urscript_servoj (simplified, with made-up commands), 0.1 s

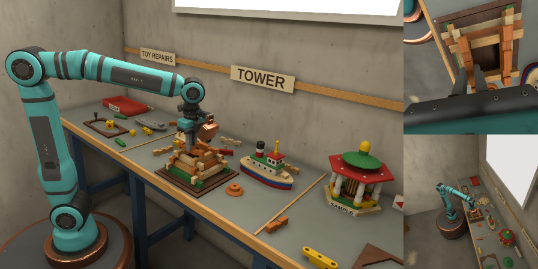R joints 19 -10 112 0 78 46, 523 -160 137, 0 1 -100, 91 41 0, 15. Base. Camera 155 -1129 636, 36 85 -40, 93 -38 4
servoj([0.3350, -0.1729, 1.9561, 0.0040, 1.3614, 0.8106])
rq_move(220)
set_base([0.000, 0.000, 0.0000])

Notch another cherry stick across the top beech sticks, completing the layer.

servoj([0.3352, -0.1712, 1.9758, 0.0040, 1.3391, 0.8108])
rq_move(255)
